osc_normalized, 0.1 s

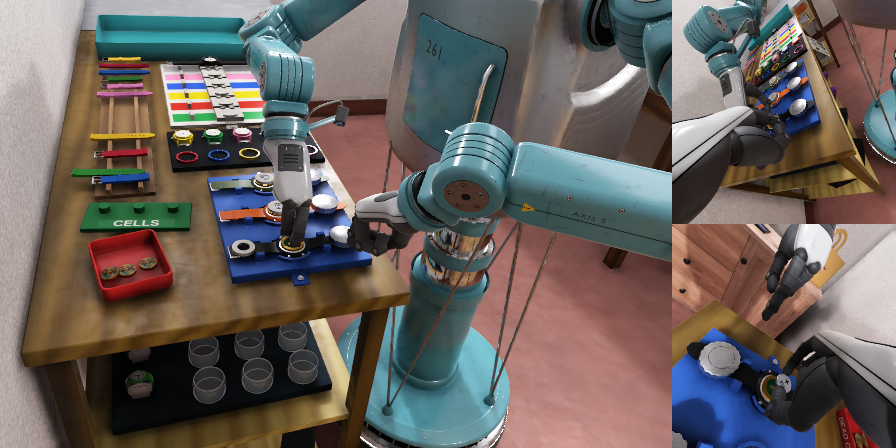R 435 58 840, 0 0 -100, 41 91 0, 10, tips 18 29 106, 18 64 108, 6 44 63. L 388 200 874, 0 2 -100, -19 98 2, 0, tips 33 -78 94, 29 -109 121, 5 -40 64. Base. Camera 735 593 1297, -47 -67 -57, -86 51 11

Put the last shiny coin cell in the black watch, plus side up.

[0.000, -0.004, -0.006, 0.000, 0.000, 0.007, 1.00, 0.000, 0.000, 0.000, 0.000, 0.000, 0.000, 0.000, 0.000, 0.000, 0.000, 0.000, 0.000, 0.000, 0.000, 0.000, 1.00, 0.000, 0.000, 0.000, 0.000, 0.000, 0.000, 0.000, 0.000, 0.000, 0.000, 0.000, 0.000]
